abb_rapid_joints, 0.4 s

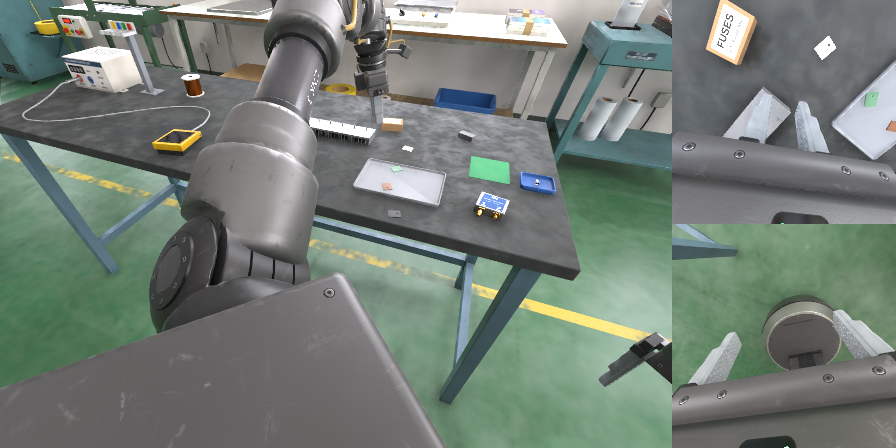R joints 119 -4 -109 98 -65 26 -167, 456 25 820, 0 0 -100, 0 -100 0, 110. L joints -45 132 -20 49 -9 67 -77, 502 758 875, 17 -7 -98, -31 -95 1, 29. Torso joints 515. Camera 84 76 1218, 30 68 -67, 92 -40 0
T_ROB_R: MoveAbsJ [118.8,-4.1,-108.6,98.2,-65.4,25.6,-166.9], vmax, fine, tool0;
T_ROB_R: g_MoveTo 110.0;
T_ROB_L: MoveAbsJ [-45.2,132.4,-20.5,48.7,-9.4,67.0,-76.7], vmax, fine, tool0;
T_ROB_L: g_MoveTo 29.1;
Set_torso [515.4];

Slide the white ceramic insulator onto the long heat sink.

T_ROB_L: MoveAbsJ [-52.9,134.5,-13.5,46.7,2.9,70.1,-87.3], vmax, fine, tool0;
